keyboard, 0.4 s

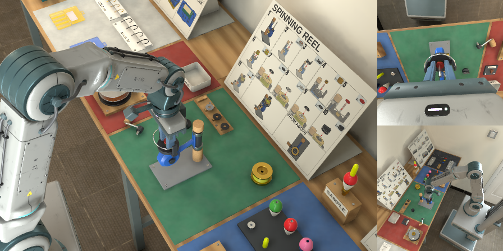R -52 1023 785, -1 100 0, -50 0 87, 21. Base. Camera 1168, 0 78 63, 100 0 0

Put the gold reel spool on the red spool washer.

> r5 z13
